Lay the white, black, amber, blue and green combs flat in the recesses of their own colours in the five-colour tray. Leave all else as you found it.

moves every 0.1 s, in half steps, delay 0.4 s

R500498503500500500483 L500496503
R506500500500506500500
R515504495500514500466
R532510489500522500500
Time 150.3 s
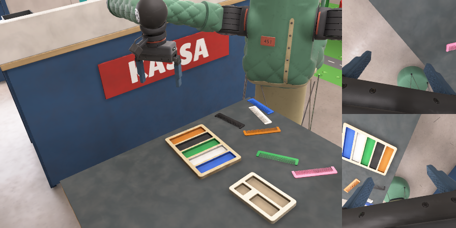C532 R476620477500600500408500539110e438584596 L636641413500600500408500539110e736603489

R547516481500530500484
R561524475500536500500
R571528471499536499484e531498444
R578530469499536499500e536494441
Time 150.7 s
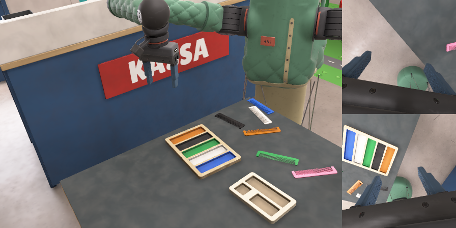C532 R478620476500600500410500543075e438583595 L636641413500600500408500539110e736603490

R580530468500538500500
R578530469500538500500
R577530468499536499500
R580532468497536500500e544502435
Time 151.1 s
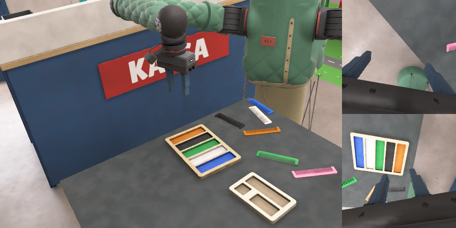C532 R492626470500600500425500566043e442582588 L636641413500600500408500539110e736603489

R577530468499536501500e549500436
R578530469500536500500e551504433
R580532468499538499500e553506435
R577532468499538499500 L497496503
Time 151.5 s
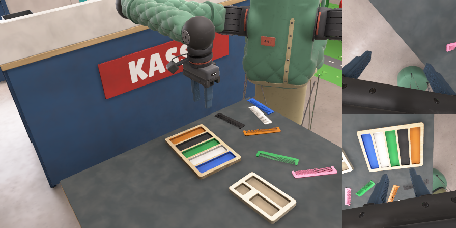C532 R509633462500600500446500584043e450581577 L636641413500600500408500539110e736603489

R578532469499536499500
R578534469500536500500
R577534468500536500500e564508437
R577534468497536500500e566510438
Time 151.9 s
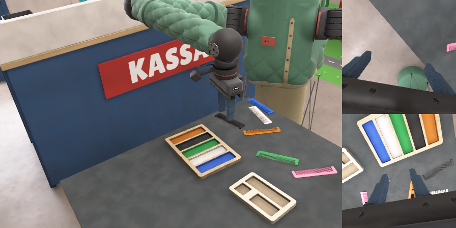C532 R523640456500600500467499594043e459579566 L636641413500600500408500539110e736603490

R575532469497536500500e564516440
R577536470499538499500e566522438
R574536471499536499500
R566536474500536500500
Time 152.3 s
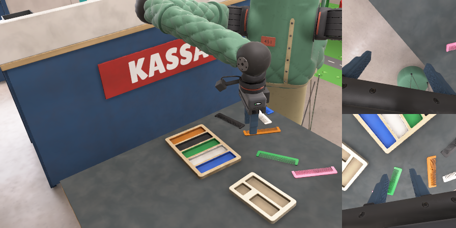C532 R542648447500600501496499600043e471580554 L636641413500600500408500539110e736602489

R550528478500536500500
R535522486499534499500
R518516495497526500500
R508508500499516501500
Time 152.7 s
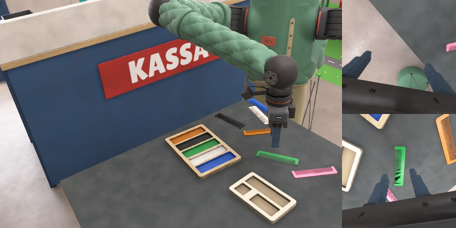C532 R558656441500600500523500597043e483581544 L636641413500600500408500539110e736602489

hold
hold
hold
hold
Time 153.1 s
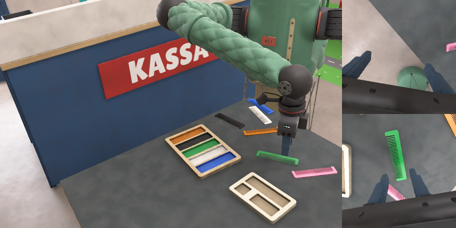C532 R564661438500600500544500590043e490583539 L636641413500600500408500539110e736602489

hold
hold
R497494506
R495494506
R496494504
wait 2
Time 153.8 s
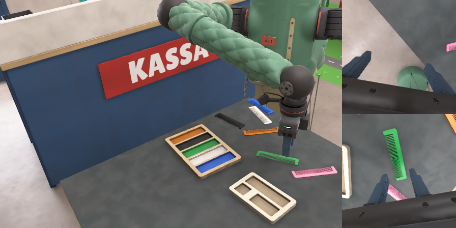C532 R565662437499600500545500589043e491582539 L636641413500600500408500539110e736602489

R506512500
R510528498
R511538497
R508534497500502497500e518530478
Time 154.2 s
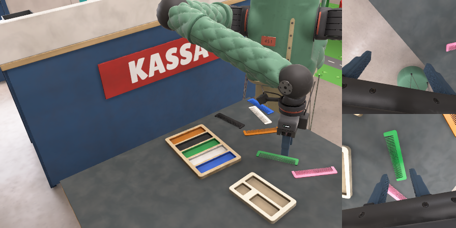C532 R564661438499600500545500589043e490582539 L636641413500600500408500539110e736602489

R506526500
R501516501
R500510503
R500508503
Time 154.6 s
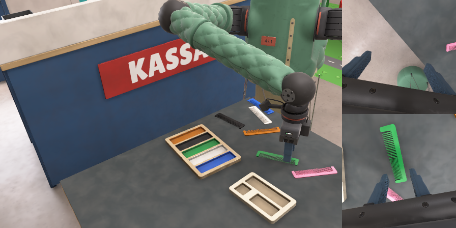C532 R566668437499600500545500589043e491585537 L636641413500600500408500539110e736602489

R500504503
hold
R500502503500500500478
hold
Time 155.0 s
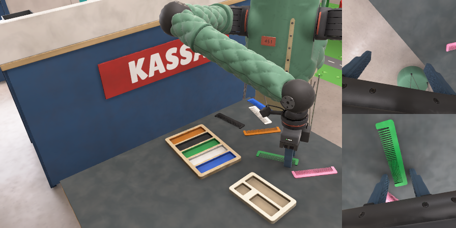C532 R567671437500600500545500589043e492587536 L636641413500600500408500539110e736602489

hold
hold
hold
hold
R497492503500498500500
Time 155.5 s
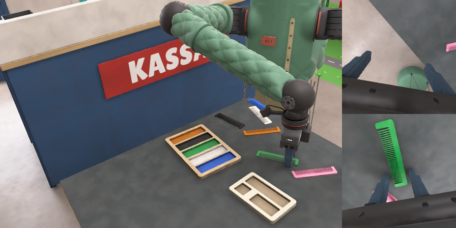C532 R567671437500600500546500589030e492587536 L636641413500600500408500539110e736602489

R493482504500494500500
R479466511499486499500
R465454520497476497500
R443450529498470496500
R428456534500466497500
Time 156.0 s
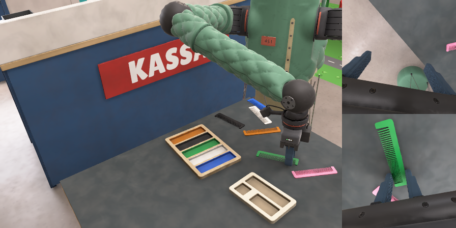C532 R567671437500600500545500589026e492587536 L636641413500600500408500539110e736602489

R414466537501466496500e439510539
R411474540501466496500
R412482541500466494500
R412486541500466497500
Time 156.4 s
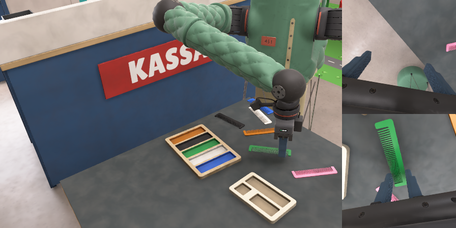C532 R560664440502600499531501595026e484585541 L636641413500600500408500539110e736602489

R408492543500466497500e442526542
R408498543501466496500e446524543 L500496503
R409506541501464496500
R419512540501466496500
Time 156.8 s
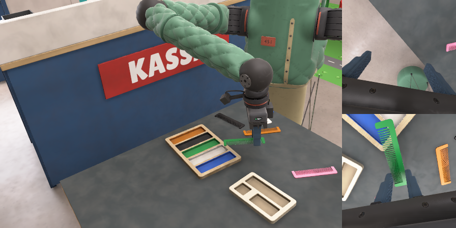C532 R544658446505600500509500600026e469585553 L636641413500600500408500539110e736602489

R435518532501466496500
R448522523500466497500
R472522515501472499500
R488516510501478499500
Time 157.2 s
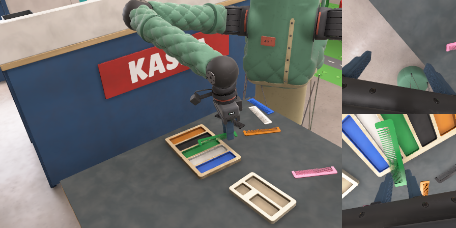C532 R523658456508600501480500598026e455589565 L636641413500600500408500539110e736603489

R496506504
R497500503500496500500
hold
hold
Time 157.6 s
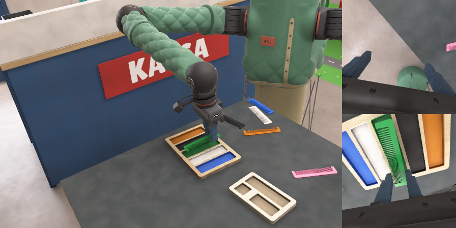C532 R512663461510599504458500591026e448595571 L636641413500600500408500539110e736603490

R500498503
hold
R501498501 L497496503
R501498501 L497496503
hold
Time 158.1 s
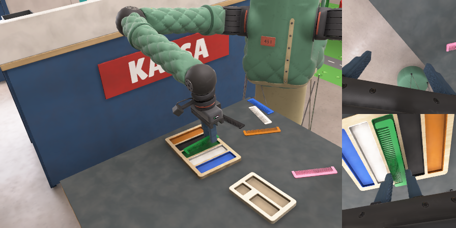C532 R512664461510599505453500588026e448596571 L636641413500600500408500539110e736603489

R500498503
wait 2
R496506502
R494514500
R494516500e508510486
R494510500500500500516e509508484
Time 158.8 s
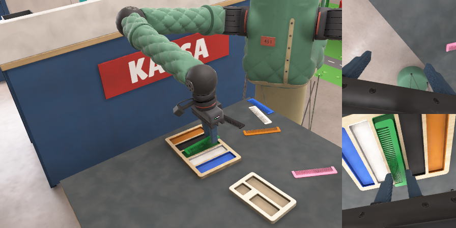C532 R512664461510599505453500588026e448596571 L636641413500600500408500539110e736603489

R497502500 L500496503
hold
R500498503
hold
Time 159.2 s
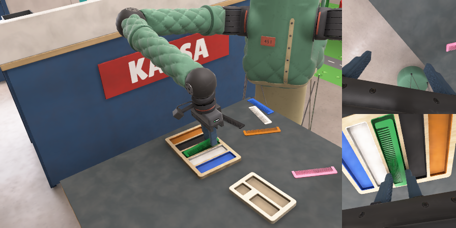C532 R511667461510599505453500588026e448597570 L636641413500600500408500539110e736603489

hold
hold
hold
hold
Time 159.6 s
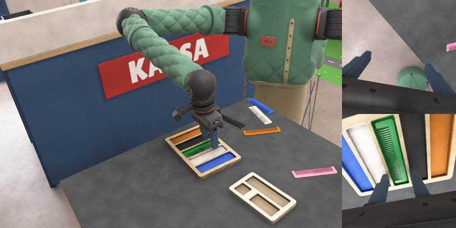C532 R511668460510599505453500588042e448597570 L636641413500600500408500539110e736603489

R497496503
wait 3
R500490503500502500500
R502482504500506500500
R504474507499516501500
R508470512499526501500
R515466519499534501500
R522466526499538504500
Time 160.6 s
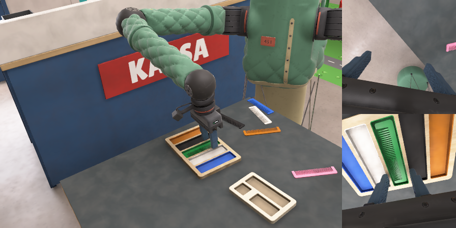C532 R511667460510599505454500589042e448597570 L636641413500600500408500539110e736603489

R525472532499538504500
R528478534500538503500e507474504
R530484536500540503500
R531486537500540503500
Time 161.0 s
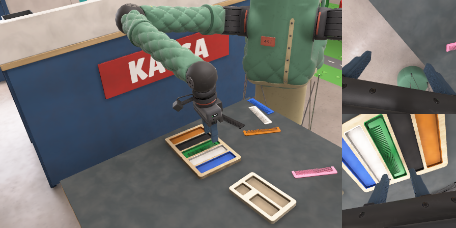C532 R513662462509600503469500595042e448593572 L636641413500600500408500539110e736603489

R532490539500538503500
R530492539500538503500
R532496539500538503500
R531498537501538501500e511482497
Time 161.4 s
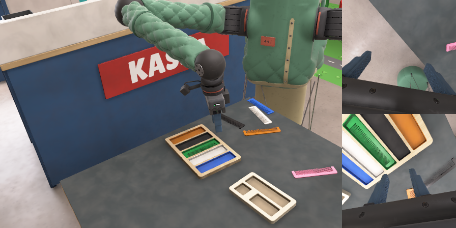C532 R519658469507600500497500600042e448586576 L636641413500600500408500539110e736603489

R531500537501538501500e514480494
R530502539501538501500
R530506539501538501500
R527510536503538503500
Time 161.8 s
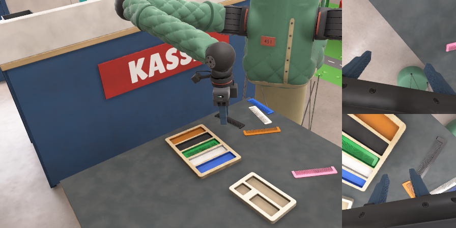C532 R525657476504600499525500597042e449582578 L636641413500600500408500539110e736603489

R522512529503538503500
R515512522503536503500
R509510514501532501500e514492485
R503506508501524501500
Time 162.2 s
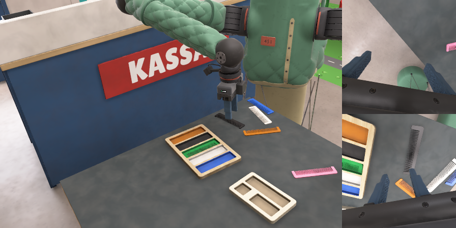C532 R532658484502600499551500586042e450577580 L636641413500600500408500539110e736603489

R502502504
R500500503500504500500
hold
hold
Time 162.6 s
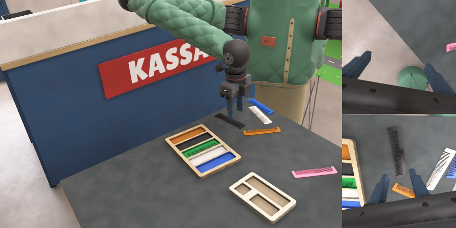C532 R536661488500600500572500570042e452574579 L636641413500600500408500539110e736603489

R501514501
R506528500
R507536498
R506532497
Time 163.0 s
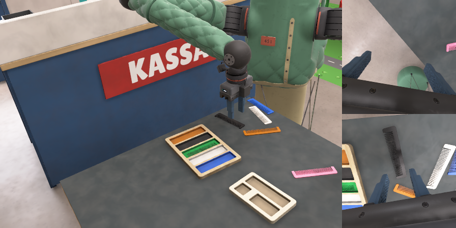C532 R536661488500600500576500565042e453573578 L636641413500600500408500539110e736603489

R503526500
R500518503
R499512501
R499506501
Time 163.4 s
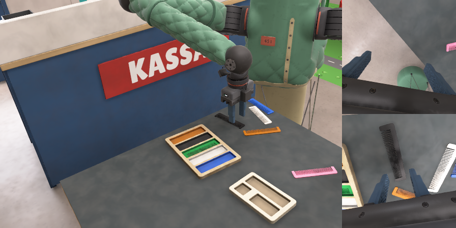C532 R537666488500600501576500565042e453575576 L636641413500600500408500539110e736603489

R499502501
hold
R499502501500500500478
hold
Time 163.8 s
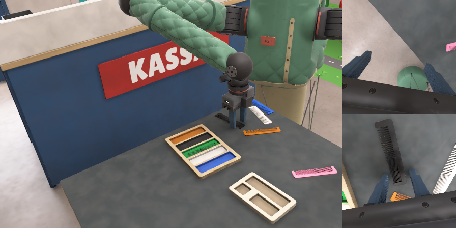C532 R537671487500600500576500565042e453577574 L636641413500600500408500539110e736603489

hold
hold
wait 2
R499502504
hold
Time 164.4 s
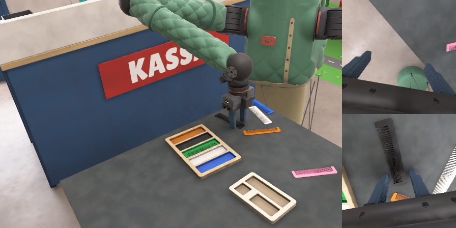C532 R537671487500600500576500565043e453578574 L636641413500600500408500539110e736603489

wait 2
R499496504500498500500
R497490503500494500500e504504493
R494480500499484499500e503502497
R491468497499474499500
R484462493497466497500
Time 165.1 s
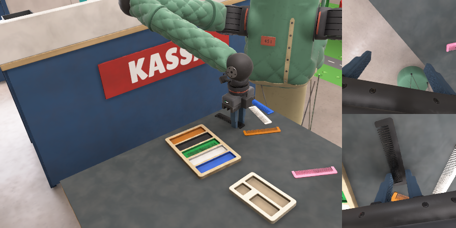C532 R537671487500600500576500565026e453578574 L636641413500600500408500539110e736603489

R477460489497462497500
R470466485499462499500
R465468481500462497500
R462474479500462497500e489520500
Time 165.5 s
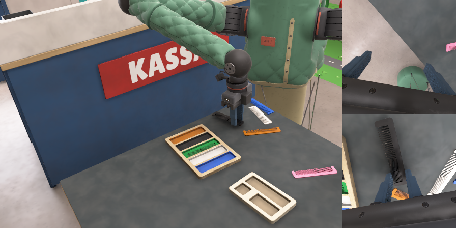C532 R537668487500600500568500573026e453577576 L636641413500600500408500539110e736603489

R460478479497462497500e490520499
R458482477497462497500e490522499
R457488479500462497500
R457492479500462497500
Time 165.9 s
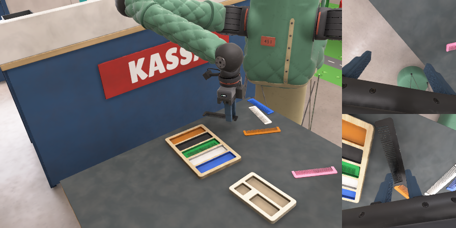C532 R530661483503600499543499591026e449579579 L636641413500600500408500539110e736603489

R457496479500462497500
R455500477500462497500
R457506479500462497500
R460510479497462497500e498530485
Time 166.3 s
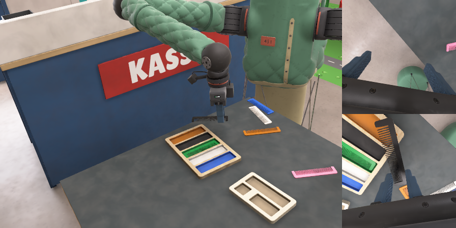C532 R521658478505600500515499599026e446583581 L636641413500600500408500539110e736603489

R464516483500462497500e499530483
R474520490500462497500e501530482
R483520495500462497500
R492516500501468499500
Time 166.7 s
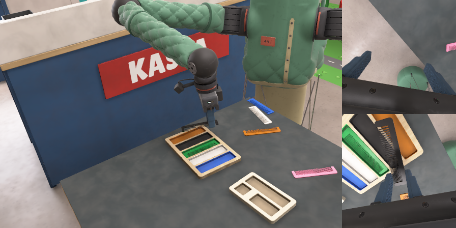C532 R512659472508600501487500599026e444588581 L636641413500600500408500539110e736603489

R496510502500476500500
R499504501500488500500
hold
hold
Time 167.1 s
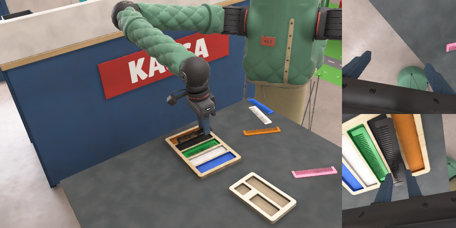C532 R508663470509600503464500593026e443593580 L636641413500600500408500539110e736603489

R497504500
R494512500
R494516500
R496512502499500499516
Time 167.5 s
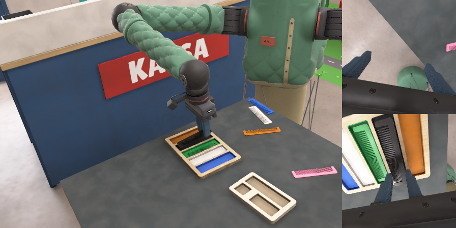C532 R507664470509599505454500589026e443595579 L636641413500600500408500539110e736603489

hold
hold
R500498503
hold
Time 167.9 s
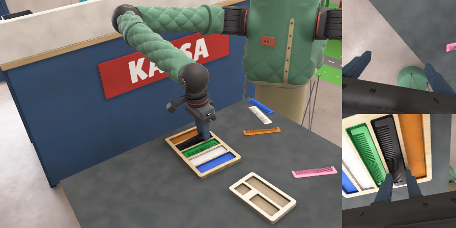C532 R506667469509599505454500589026e443596579 L636641413500600500408500539110e736603489

hold
R499496501
hold
hold
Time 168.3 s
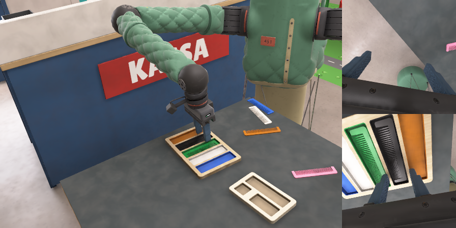C532 R506668470509599505454500589042e442597579 L636641413500600500408500539110e736603489

R502488504500498500500
R504478507500494500500
R512470517499484501500
R522468526499474501500
R532470536499468501500e507488496
R541474544499464501500
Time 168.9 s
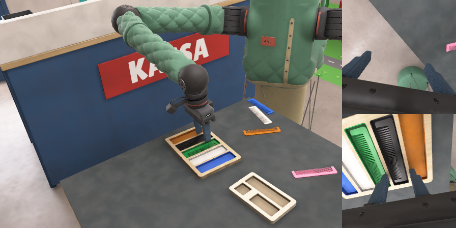C532 R506667470509599505454500589042e442597579 L636641413500600500408500539110e736603489

R546478548499462501500
R547482549499462501500
R547486549499462501500
R548488551499462501500e507498490
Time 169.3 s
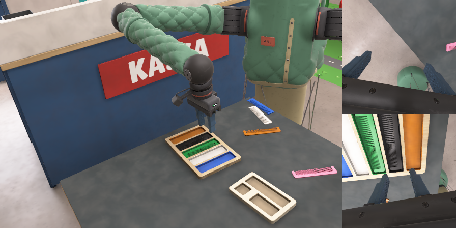C532 R511661474507600505440500580042e442594580 L636641413500600500408500539110e736603489

R548490551499464501500e507498490
R550492549499464501500e507498490
R548494548497464500500e507502490
R550494549499462499500e505504489
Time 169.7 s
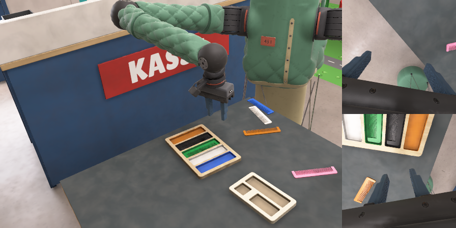C532 R520658482505600505422500563042e442592582 L636641413500600500408500539110e736603489

R547496549499462499500e507504487
R548498551499462501500
R548500551497464500500
R550500549499464499500
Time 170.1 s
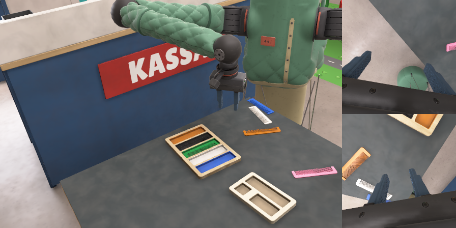C532 R530657493502600505408500540042e443590582 L636641413500600500408500539110e736603489

R547502549499464499500
R550504549497462500500e511504480
R548506548497462500500e512502478
R547508547499462499500e513506477
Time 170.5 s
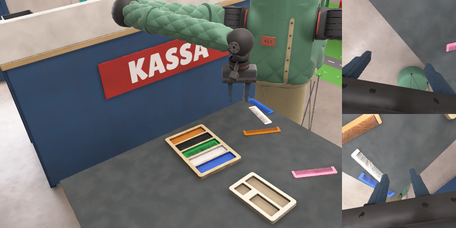C532 R542657504500600503400500510042e444590581 L636641413500600500408500539110e736603489

R540510540499464499500
R528510532499466499500
R516510521499470499500
R509508511499476499500
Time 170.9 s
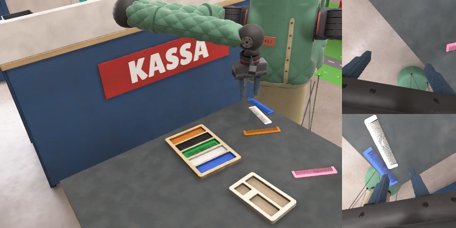C532 R552658513500600501401500483042e445589578 L636641413500600500408500539110e736603489

R503504506
R502500504500496500500
hold
hold
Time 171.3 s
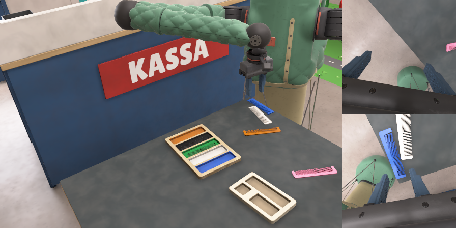C532 R559661520500600500409500459042e447591575 L636641413500600500408500539110e736603489

R497512506
R496528510
R496536513e498522493
R498534511e498518493
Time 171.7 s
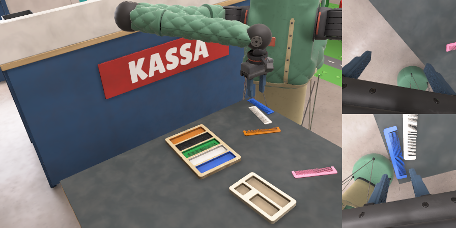C532 R559661520500600500411500454042e447592575 L636641413500600500408500539110e736603489

R499524507
R500518506
R499512504
R499508501
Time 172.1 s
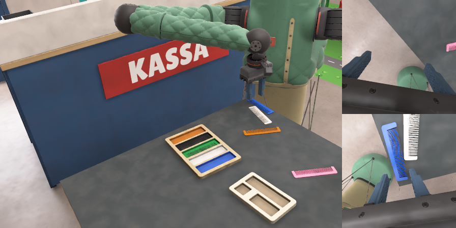C532 R559665521500600500411500454042e446595574 L636641413500600500408500539110e736603489

R499502501
R499502501500500500479
hold
hold
